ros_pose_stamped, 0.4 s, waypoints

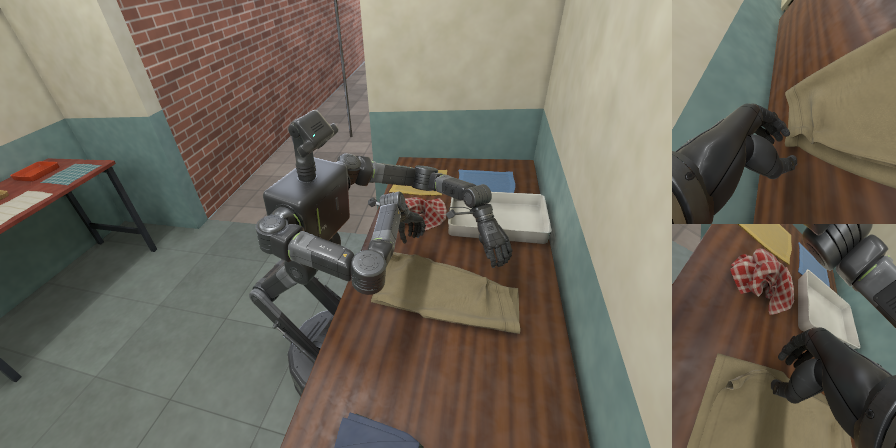R 306 176 112, 7 -9 -99, 13 99 -8, 33, tips 15 23 124, 21 71 125, 4 71 126, -12 72 122, -28 73 109. L 608 181 103, 20 4 -98, -60 80 -9, 33, tips 15 -23 125, 21 -71 126, 4 -71 126, -12 -72 122, -28 -73 109. Base. Camera 761 -824 986, -50 64 -58, 83 54 -13
right_pose: {position: {x: 0.3058, y: 0.1760, z: 0.1123}, orientation: {x: 0.064, y: 0.996, z: -0.042, w: 0.037}}
right_gripper: {position: 0.0334}
right_thumb: {thumb_x: 0.0146, thumb_y: 0.0228, thumb_z: 0.1244}
right_index: {index_x: 0.0213, index_y: 0.0710, index_z: 0.1254}
right_middle: {middle_x: 0.0038, middle_y: 0.0713, middle_z: 0.1256}
right_ring: {ring_x: -0.0124, ring_y: 0.0715, ring_z: 0.1215}
right_little: {little_x: -0.0276, little_y: 0.0733, little_z: 0.1094}
left_pose: {position: {x: 0.6077, y: 0.1807, z: 0.1034}, orientation: {x: -0.318, y: 0.943, z: -0.014, w: 0.099}}
left_gripper: {position: 0.0326}
left_thumb: {thumb_x: 0.0146, thumb_y: -0.0231, thumb_z: 0.1246}
left_index: {index_x: 0.0213, index_y: -0.0708, index_z: 0.1256}
left_middle: {middle_x: 0.0041, middle_y: -0.0706, middle_z: 0.1256}
left_ring: {ring_x: -0.0124, ring_y: -0.0717, ring_z: 0.1218}
left_little: {little_x: -0.0278, little_y: -0.0734, little_z: 0.1095}
base: {forward: 0.0000, left: 0.0000, turn_left: 0.000}

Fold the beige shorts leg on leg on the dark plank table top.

right_pose: {position: {x: 0.2627, y: 0.1443, z: 0.0781}, orientation: {x: 0.008, y: 0.999, z: 0.007, w: 0.044}}
right_gripper: {position: 0.0353}
right_thumb: {thumb_x: 0.0146, thumb_y: 0.0218, thumb_z: 0.1244}
right_index: {index_x: 0.0213, index_y: 0.0716, index_z: 0.1253}
right_middle: {middle_x: 0.0038, middle_y: 0.0718, middle_z: 0.1256}
right_ring: {ring_x: -0.0124, ring_y: 0.0725, ring_z: 0.1215}
right_little: {little_x: -0.0276, little_y: 0.0744, little_z: 0.1094}
left_pose: {position: {x: 0.6515, y: 0.1538, z: 0.0817}, orientation: {x: -0.282, y: 0.954, z: 0.012, w: 0.101}}
left_gripper: {position: 0.0360}
left_thumb: {thumb_x: 0.0146, thumb_y: -0.0216, thumb_z: 0.1246}
left_index: {index_x: 0.0213, index_y: -0.0722, index_z: 0.1256}
left_middle: {middle_x: 0.0041, middle_y: -0.0721, middle_z: 0.1256}
left_ring: {ring_x: -0.0124, ring_y: -0.0722, ring_z: 0.1218}
left_little: {little_x: -0.0278, little_y: -0.0751, little_z: 0.1095}
base: {forward: 0.0000, left: -0.0002, turn_left: 0.000}
